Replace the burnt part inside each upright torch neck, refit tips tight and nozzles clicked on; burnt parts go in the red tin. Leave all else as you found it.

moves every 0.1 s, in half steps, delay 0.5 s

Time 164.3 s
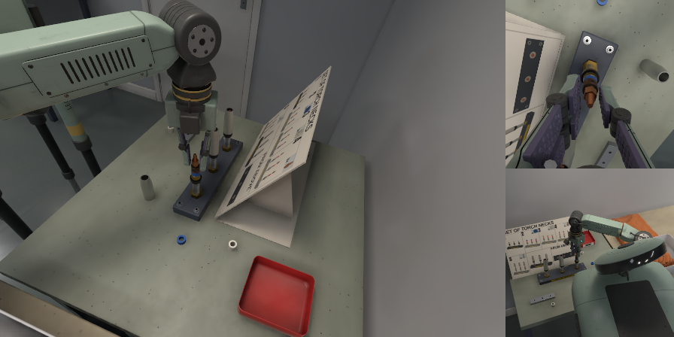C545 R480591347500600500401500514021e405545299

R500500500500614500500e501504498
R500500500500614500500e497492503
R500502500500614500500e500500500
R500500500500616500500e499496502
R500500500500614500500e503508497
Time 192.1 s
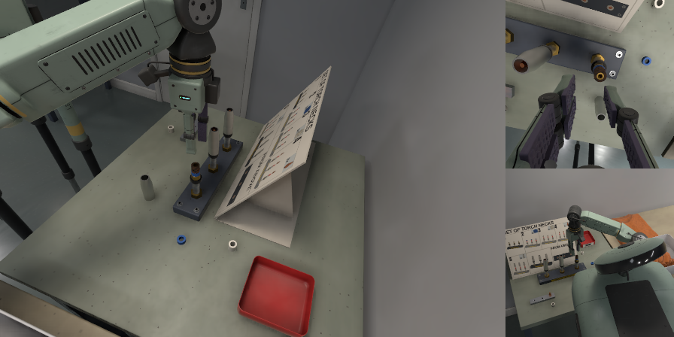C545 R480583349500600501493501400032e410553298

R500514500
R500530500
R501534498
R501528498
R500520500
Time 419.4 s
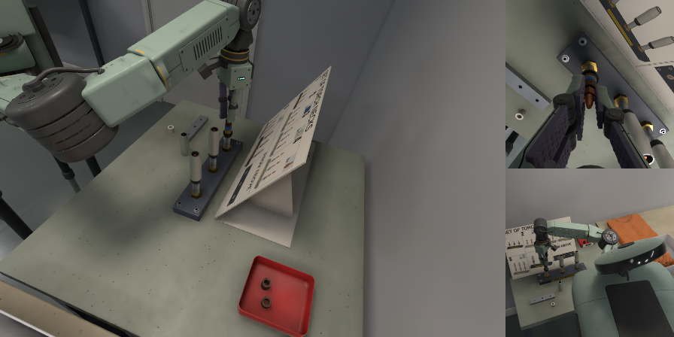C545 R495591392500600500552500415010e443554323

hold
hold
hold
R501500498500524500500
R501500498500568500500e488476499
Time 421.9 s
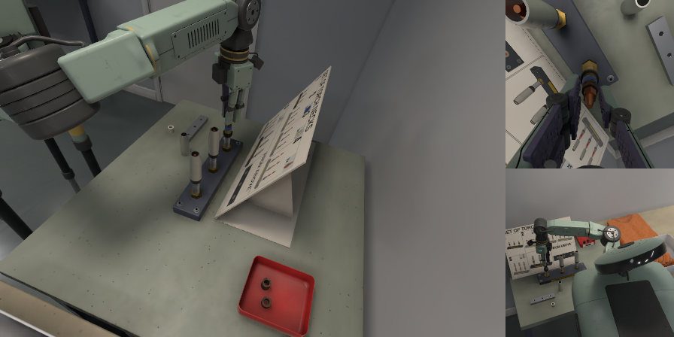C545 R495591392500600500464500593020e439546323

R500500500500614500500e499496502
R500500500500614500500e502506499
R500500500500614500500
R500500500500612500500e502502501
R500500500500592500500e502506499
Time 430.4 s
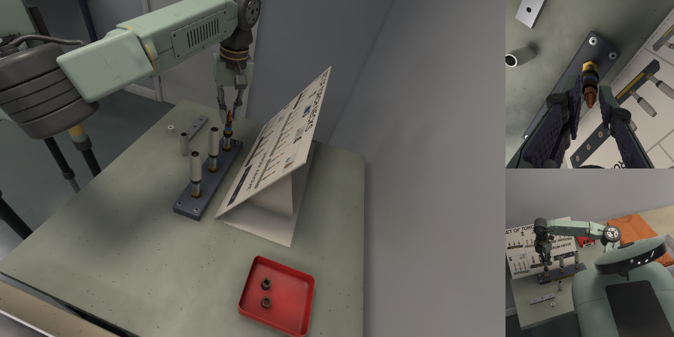C545 R495591392500600500599500514021e438545323

R500500500
hold
hold
hold
hold
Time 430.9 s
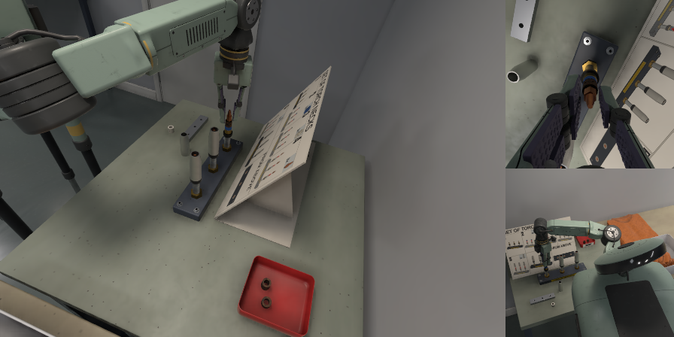C545 R495591392500600500600500507013e438544323

hold
R498498499499474502500
R498498499499432502500
R498498499500400500500
R498498499500390500500
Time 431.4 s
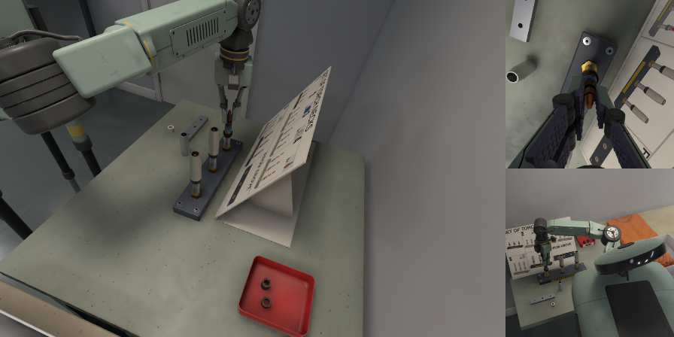C545 R495591392500600500600500507011e438544323

R498498499500384500500e520540497
R498498499500384500500
R498498499500388500500e510520501
R498498499500386500500e500502500
R500498500500386500500
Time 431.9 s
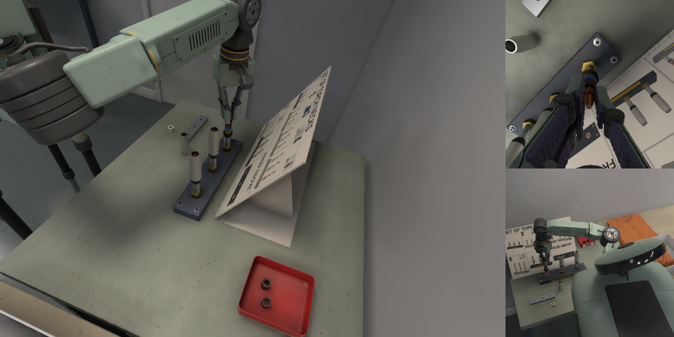C545 R495591392500600500571500570010e440549323

R500498500500386500500e498498499
R501498498500386500500e498498499
R501498498500388500500
R501498498500388500500e500498500
R500498500501386498500
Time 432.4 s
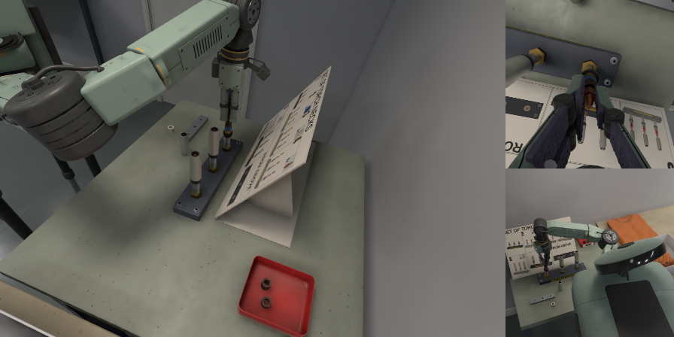C545 R495591392500600500489500599010e443554323

R500498500501386498500e494488498
R500498500500388500500e496492499
R500498500500386500500
R500498500500386500500e498498499
R500498500500386500500
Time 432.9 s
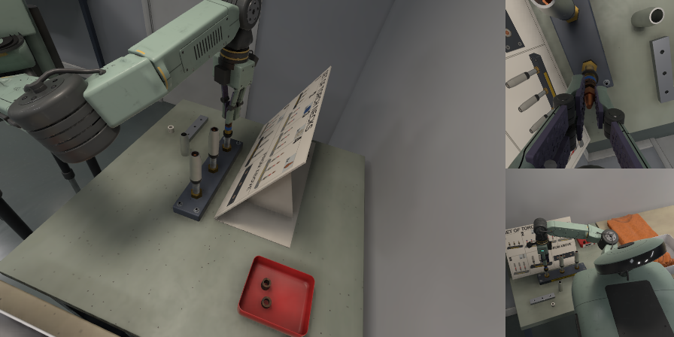C545 R495591392500600500406500534010e443555322

R500498500500386500500e500500500
R500498500500384500500e498496499
R500498500500388500500
R500498500500388500500e496494499
R500498500500388500500
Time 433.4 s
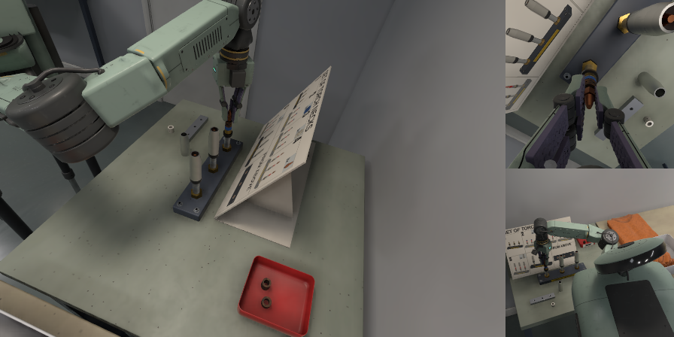C545 R495591392500600500415500447010e443554322

R499498502500386500500e506512502
R499498502502386501500e500502500
R499498502502412501500e494490498
R499498502500454500500
hold
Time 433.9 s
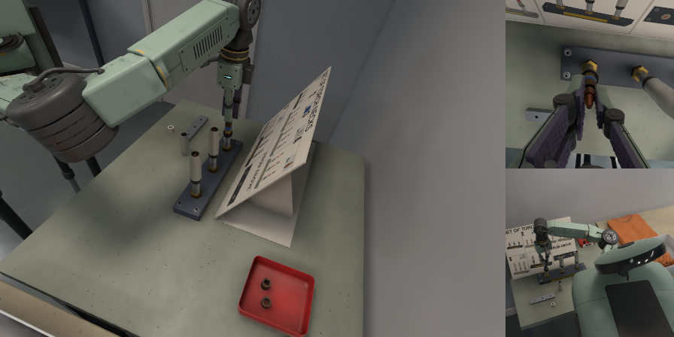C545 R495591392500600500500500400010e443554322

hold
R498498501500500500510
hold
R500500500
hold
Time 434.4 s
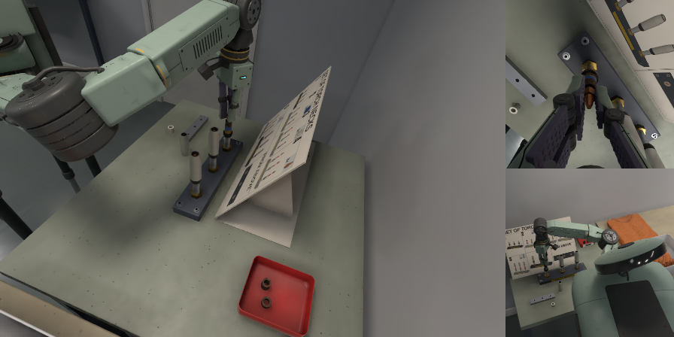C545 R495591392500600500557500418010e443554323

R501502498500508500500
R500500500500544500500
R500498500500586500500
R500498500500608500500
R501500498500612500500
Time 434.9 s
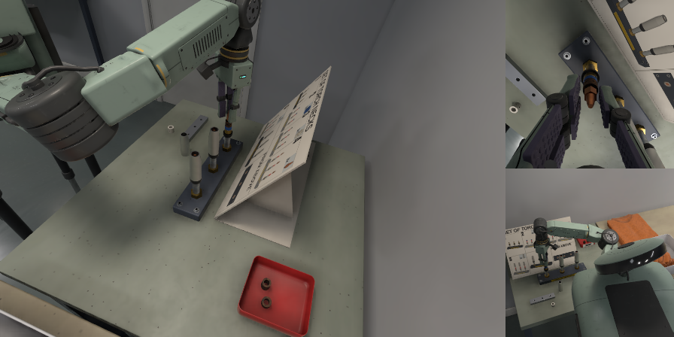C545 R495591392500600500557500418021e443554323

R500500500502614501500
R500500500502612501500e489478501
R500500500500614500500e494488500
R500500500500614500500e500500500
R500500500500612500500e500502500
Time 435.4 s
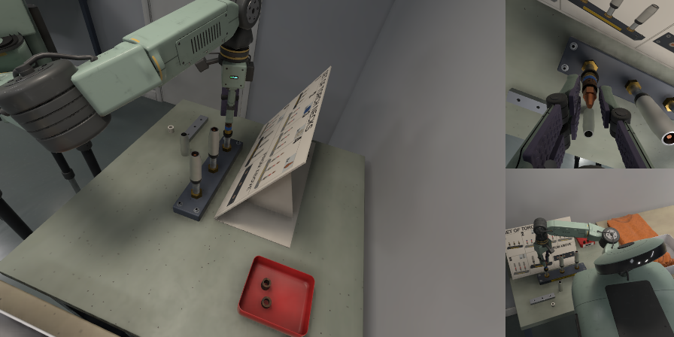C545 R495591392500600500490500400021e440548323

R500500500500614500500e498494501
R500500500500614500500e500500500
R500500500500614500500e500500500
R500500500500612500500e502506499
R500500500500616500500
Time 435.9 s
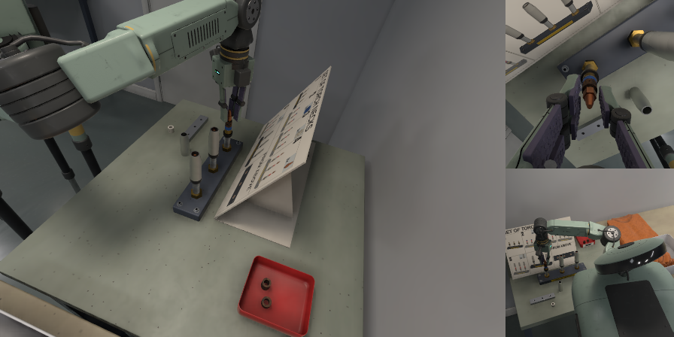C545 R495591392500600500411500454021e439546323

R499500502500612500500e502502501
R500500500500612500500
R500500500500612500500e503510497
R500500500500614500500
R500500500500614500500e502506499
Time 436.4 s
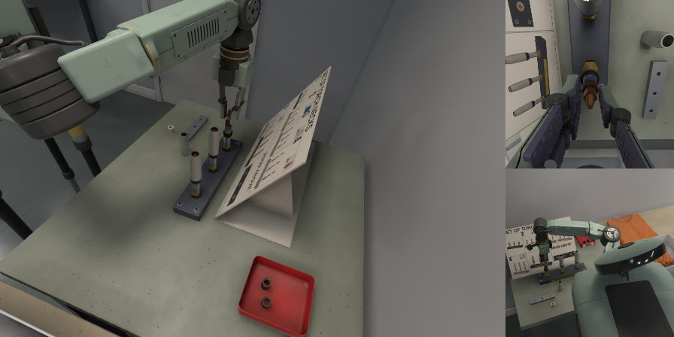C545 R495591392500600500420500560021e439545323

R500500500500614500500e500500500
R500500500500614500500e502506499
R500500500500614500500e500500500
R500500500500612500500e498496501
R500500500500614500500e500500500
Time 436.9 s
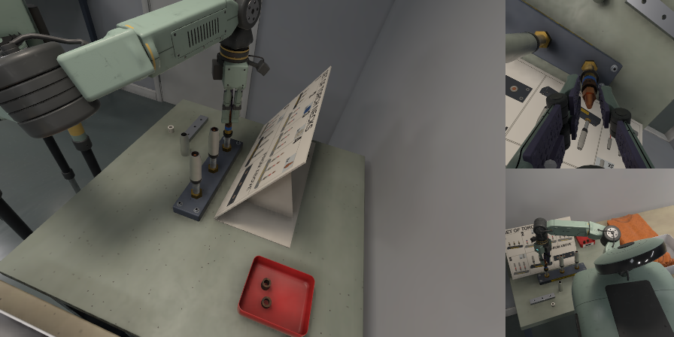C545 R495591392500600499496501600021e439545323

R500500500500612500500e500498500
R500500500500606500500e502506499
R500500500500570500500
hold
R500500500500504500500
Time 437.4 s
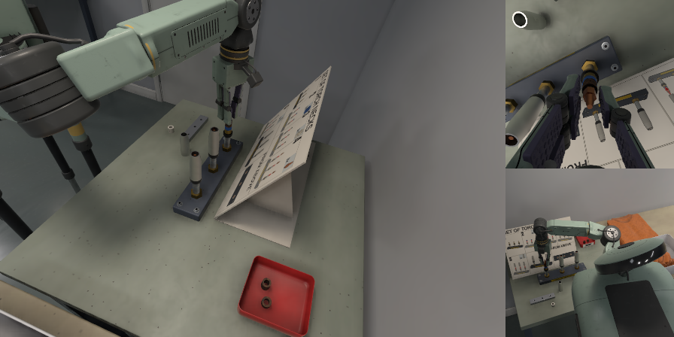C545 R495591392500600500583500556021e439545323

R500500500500500500479
hold
R500500500
hold
hold
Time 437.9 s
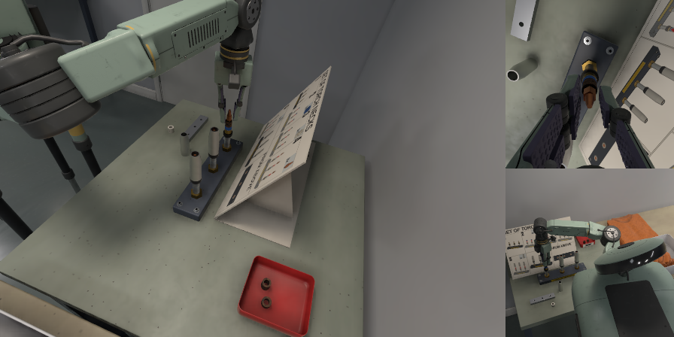C545 R495591392500600500600500508021e439545323

hold
hold
hold
R498500499500492500500
R498500499500456500500
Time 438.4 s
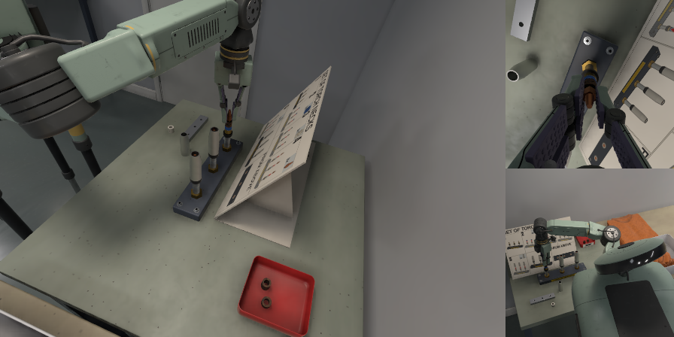C545 R495591392500600500600500508011e439545323

R498500499499414502500e516532496
R498500499499392502500
R498500499500386500500
R498500499500388500500
R498500499500386500500e504510501
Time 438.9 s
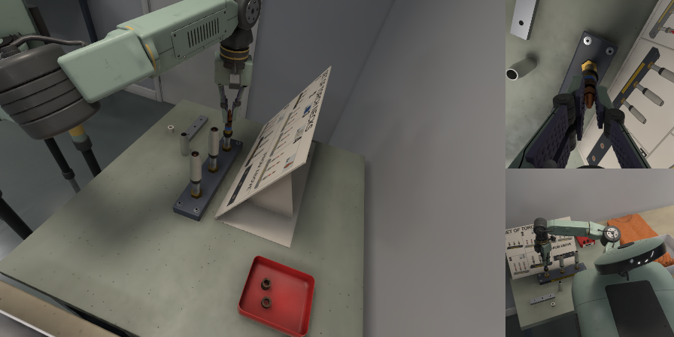C545 R495591392500600500598500521010e439546323

R498500499500386500500
R498500499500386500500e504506501
R500500500500384500500e500496500
R500500500500386500500
R501500498500388500500e500500500
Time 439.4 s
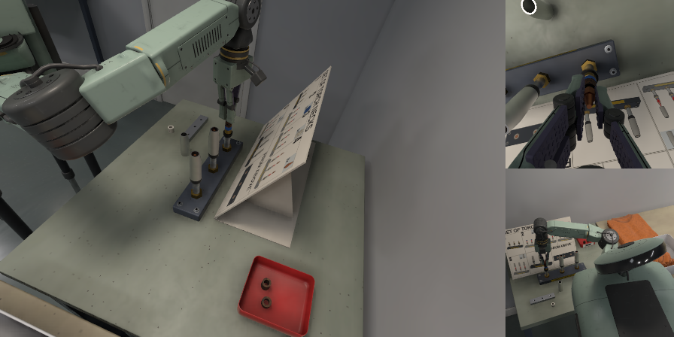C545 R495591392500600500538500592010e443554322

R501500498500388500500e498498499
R501500498500384500500e498500499
R500500500500386500500e496494499
R500500500501388498500
R500500500501386498500e500500500
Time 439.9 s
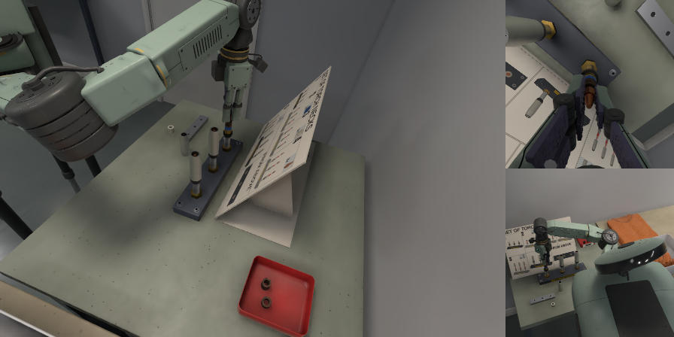C545 R495591392500600500434500575010e443554322

R500500500500386500500e498498499
R500500500500388500500
R500500500501386498500e500498500
R500500500501386498500
R500500500500388500500e498496499
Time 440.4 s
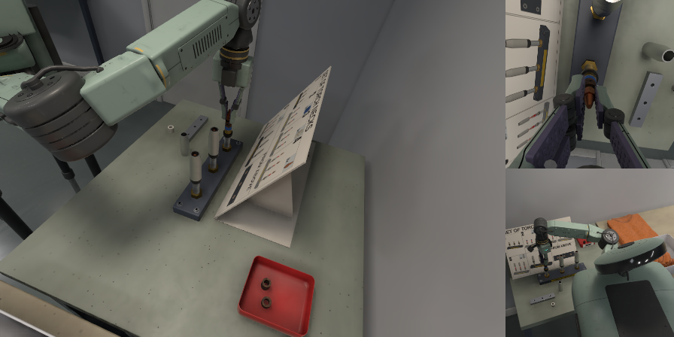C545 R495591392500600500401500484010e443554322

R500500500500386500500e496494499
R500500500500388500500
R499500502500388500500e500500500
R499500502500386500500e500498500
R499500502500394500500
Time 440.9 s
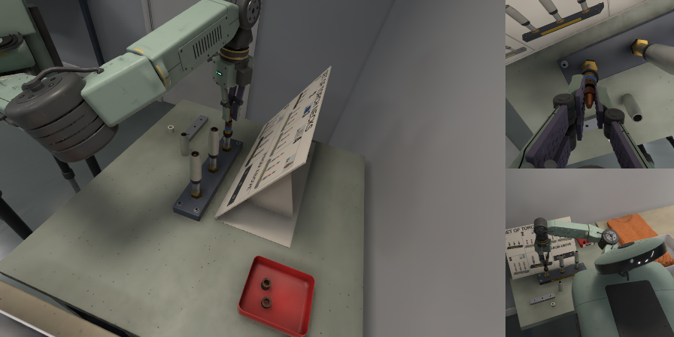C545 R495591392500600500452500412010e443554322

R499500502500432500500
R499500502500472500500
hold
hold
R500500500502502501510
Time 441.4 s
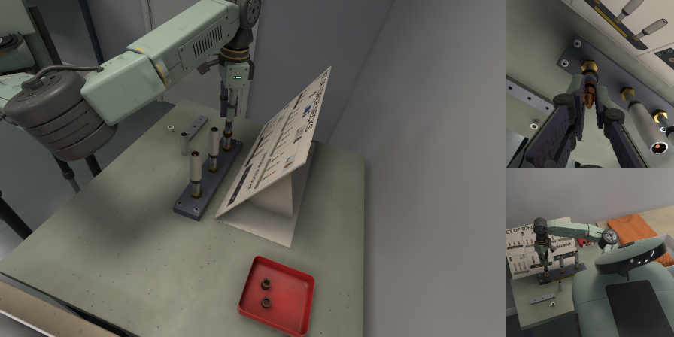C545 R495591392500600500546500411010e443555323

hold
R500500500500500500500
hold
R500500500500508500500
R500500500500546500500
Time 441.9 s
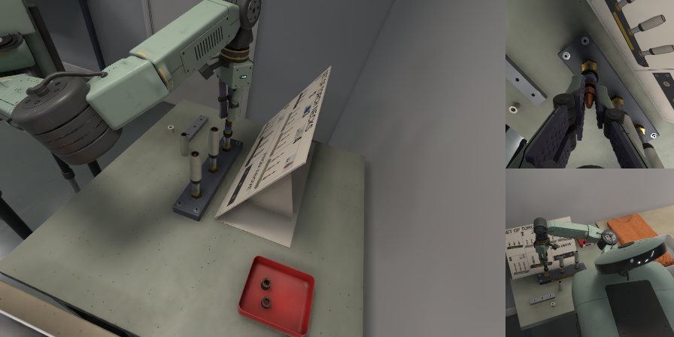C545 R495591392500600500557500418011e444556323

R500500500500586500500
R500500500500608500500
R498500499500612500500
R500500500500614500500
R500500500500614500500e480458505
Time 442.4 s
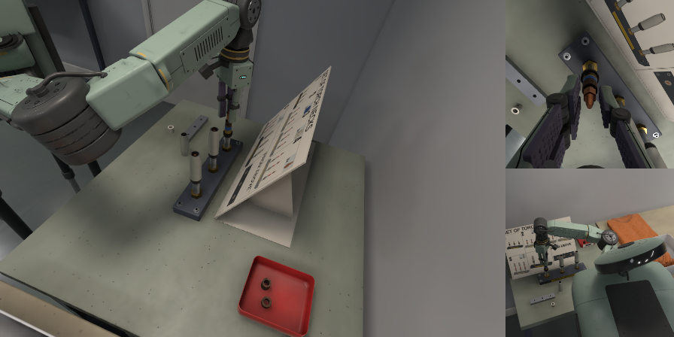C545 R495591392500600500547500412021e443555322

R500500500500616500500e489476503
R500498500500612500500e496492501
R500500500502612501500e496494499
R500500500502614501500e500500500
R500500500500612500500e500500500
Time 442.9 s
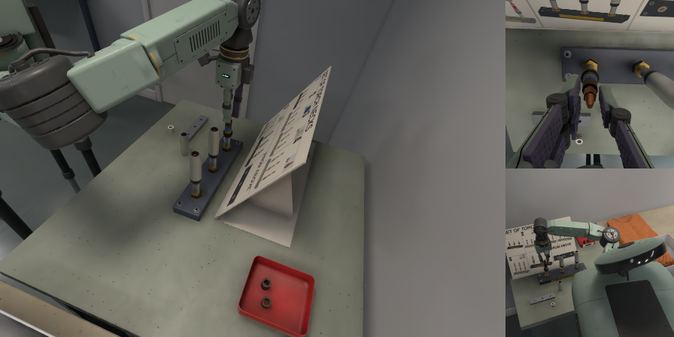C545 R495591392500600500452500412021e439546323

R500500500500612500500e504506501
R500500500500612500500e500500500
R500500500500614500500e502506499
R500500500500612500500
R500500500500614500500e500502500
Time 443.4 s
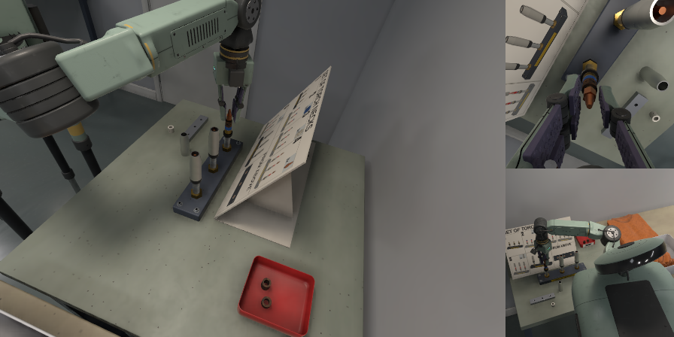C545 R495591392500600500400500504021e439545323

R500500500500614500500e498498499
R500500500500612500500e504510499
R500500500500612500500e500498500
R500500500500614500500e502502501
R500500500500614500500e498496499
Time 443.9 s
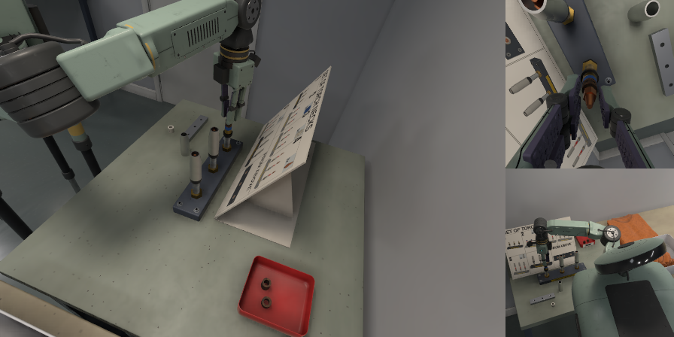C545 R495591392500600500441500581021e439545323

R500500500500612500500e501504498
R500500500500614500500e500502500
R500500500500614500500e498496501
R500500500500614500500e500500500
R500500500500606500500
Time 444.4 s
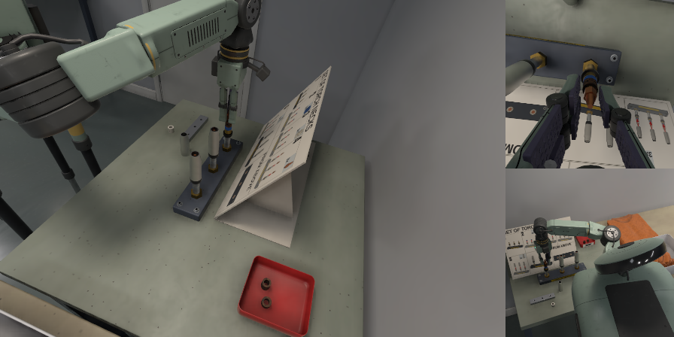C545 R495591392500600500537500593021e439545323

R500500500502568501500
R500500500500526500500
hold
R500500500500500500479
hold
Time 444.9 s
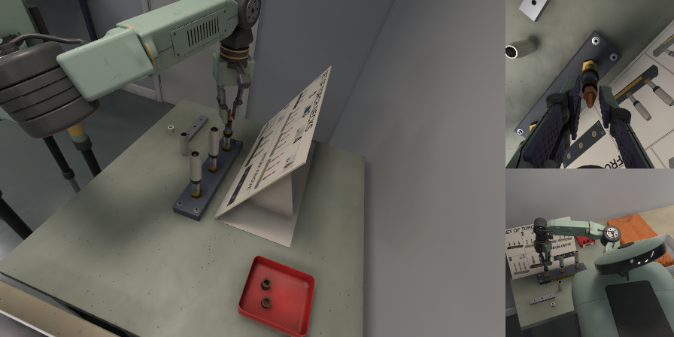C545 R495591392500600500598500519021e439545323

hold
hold
hold
hold
hold
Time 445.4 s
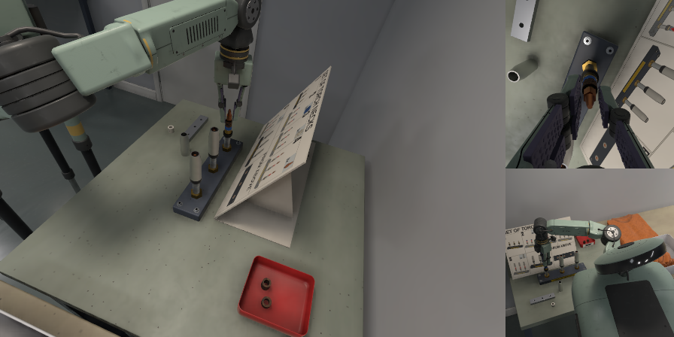C545 R495591392500600500600500508013e438543323

hold
R498500499500492500500
R498500499500458500500
R498500499499418502500
R498500499499398502500e520538497
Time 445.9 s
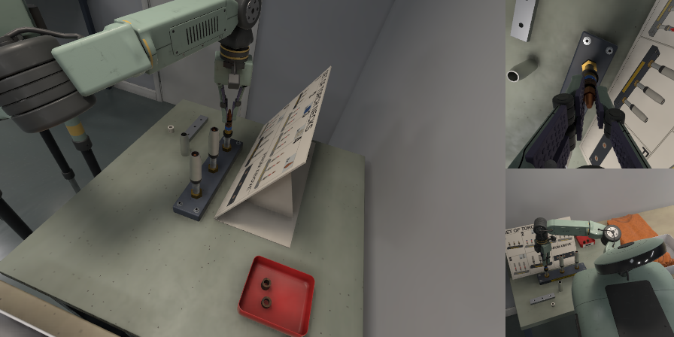C545 R495591392500600500600500508011e438543323

R498500499500394500500
R498498499500392500500
R498498499500392500500
R498498499500394500500e506514500
R498498499500392500500e502502501
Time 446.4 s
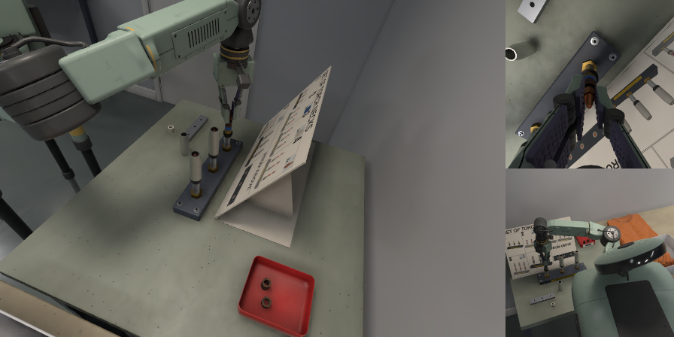C545 R495591392500600500580500560010e440548323

R498498499500394500500
R500498500500392500500e500502500
R500498500500394500500e496496499
R501498498501394498500
R501498498500392500500e498496499
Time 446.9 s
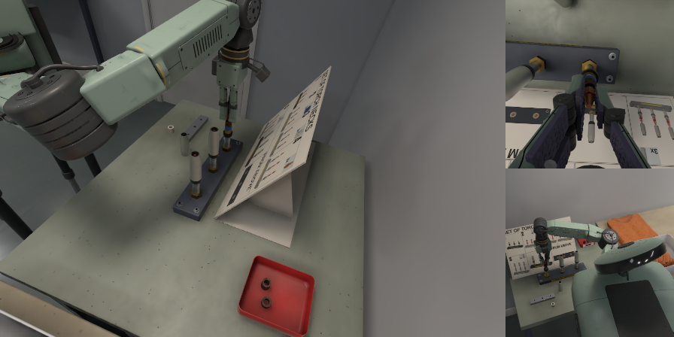C545 R495591392500600500507500600010e443553323

R501498498500394500500
R500498500501394498500e502502501
R500496500501394498500e496494499
R500496500501392498500
R500496500500392500500e498496499
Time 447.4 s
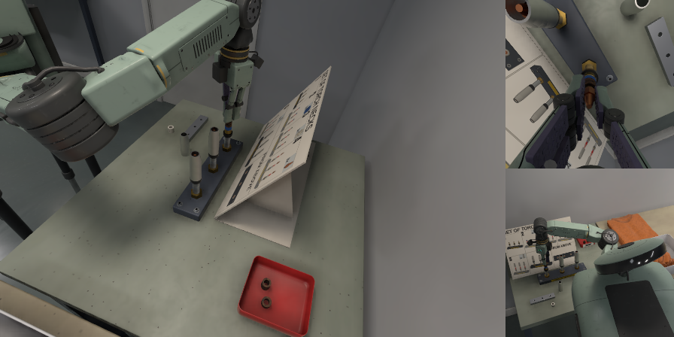C545 R495591392500600500423500563010e443554323

R500496500500394500500e498496499
R500496500501392498500
R500496500501392498500e496494499
R500496500500392500500
R500496500500394500500e500500500
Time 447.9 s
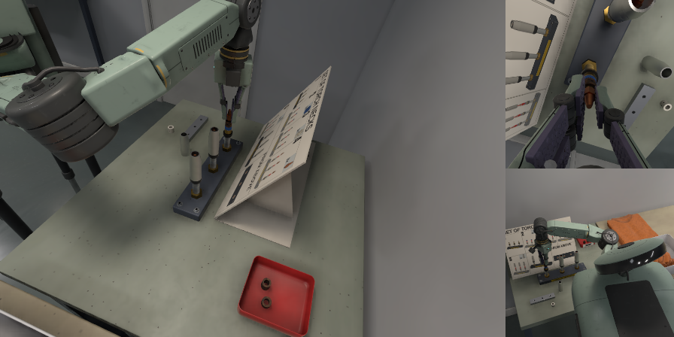C545 R495591392500600500403500474010e443554323

R500496500500402500500e494490498
R500496500501438498500
R500498500500474500500
hold
hold
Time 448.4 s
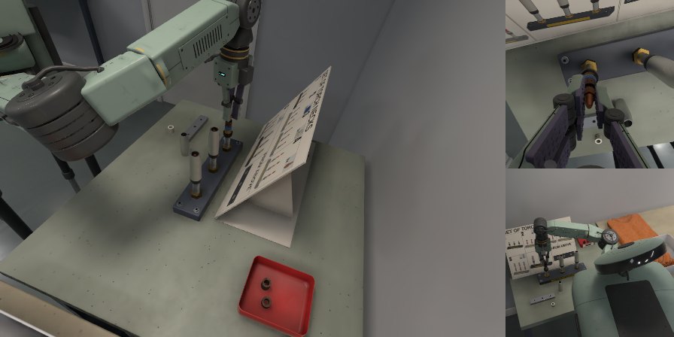C545 R495591392500600500466500406010e443555323

R498488501
R495474503
R488468507
R476476512
R459496519
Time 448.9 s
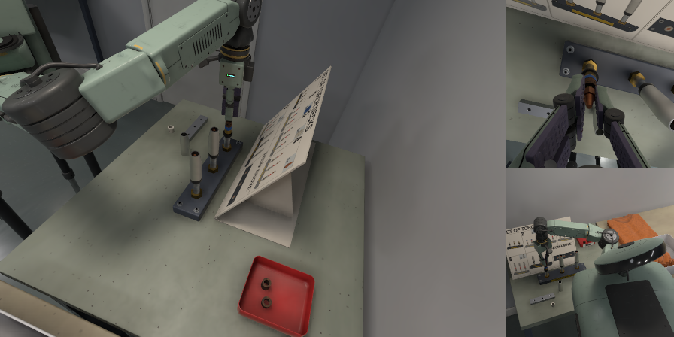C545 R495590392500600500493500400010e443553323

R447520526
R434542533
R427552535
R423556536e495510488
R427556535e498508493
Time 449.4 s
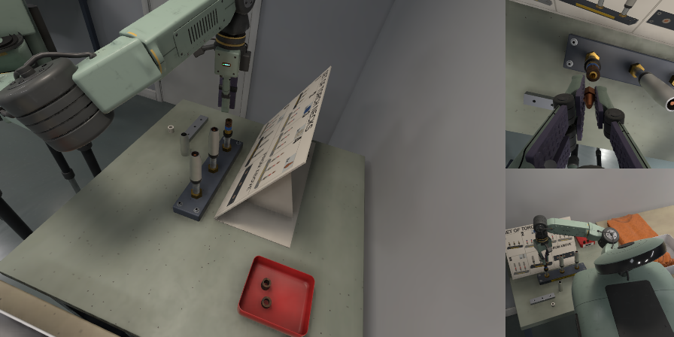C545 R488586395500600500493500400010e441550323

R437556529
R449554525
R464550516
R478542512
R490532505
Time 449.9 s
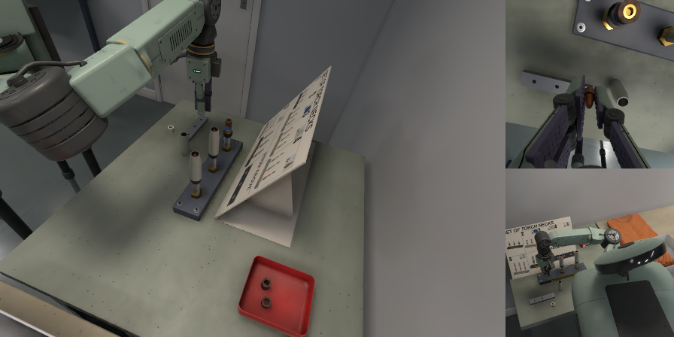C545 R472598403501600499493499400010e440552320

R495524503
hold
R500504500
hold
hold
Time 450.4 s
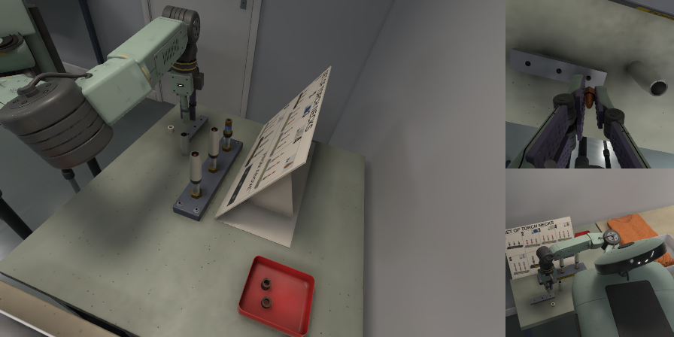C545 R463610408500600500493500400010e442556320

R502508501
R502516501
R500522500
R500520500
R500516500
R500514500
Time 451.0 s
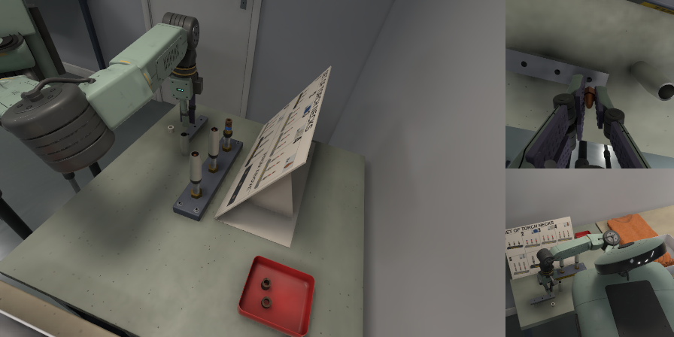C545 R463612408500600500493500400010e442557320

R500510500
R500508500
R500508500
R500508500
R500508500
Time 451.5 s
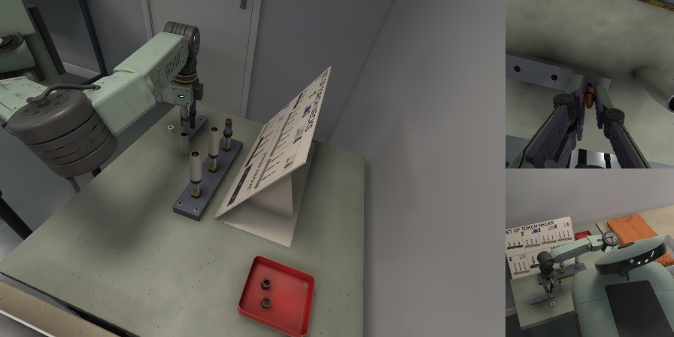C545 R463617408500600500493500400010e443559320

R500510500
R500510500
R500508500
hold
R500502500
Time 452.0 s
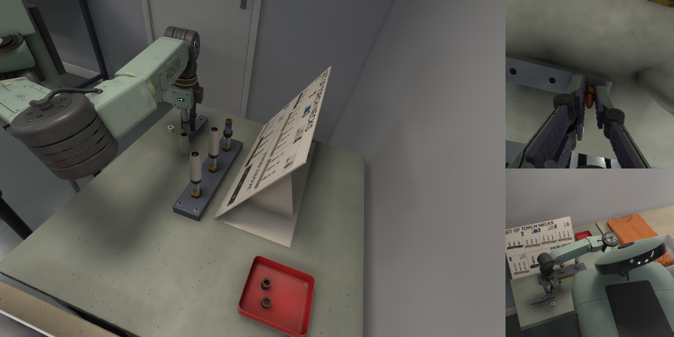C545 R463619408500600500493500400010e443560320

hold
hold
R500500500500500500515
hold
hold
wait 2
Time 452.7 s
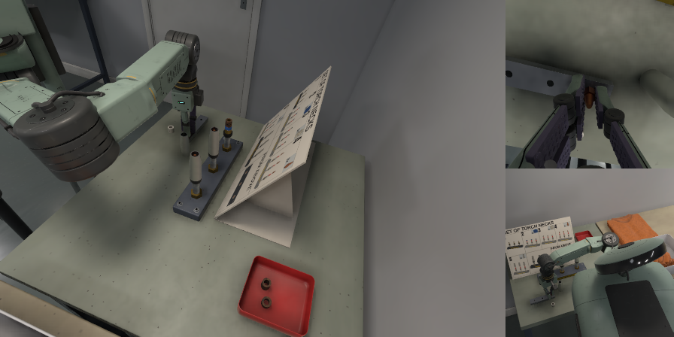C545 R463621408500600500493500400010e443561320

hold
hold
hold
R500482500
R500460500500500500506
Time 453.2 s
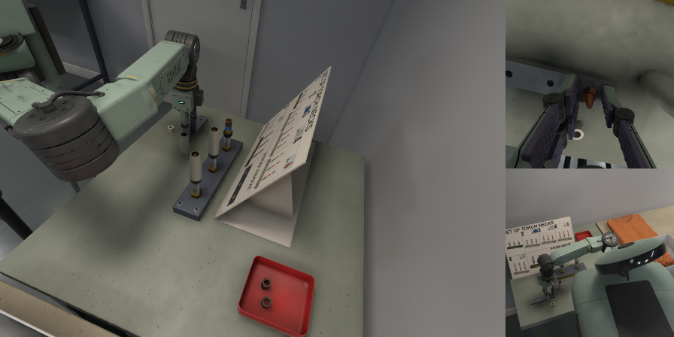C545 R463621408500600500493500400026e443561320

R507436496
R517424491
R539422482
R558424473
R570432466
R573436463500500500500
R573440463
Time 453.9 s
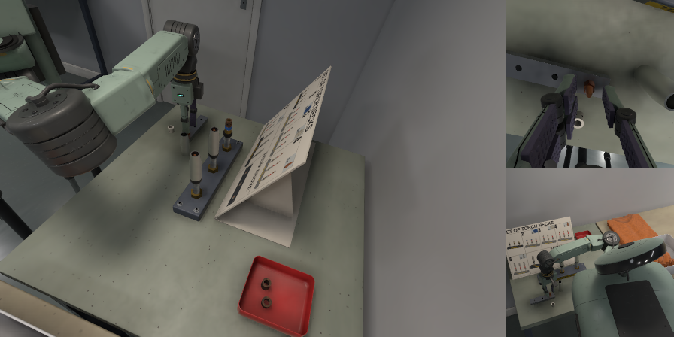C545 R464611407500600500493500400032e442556320

R573444465
R565452469
R555466475
R541490481
R527514487
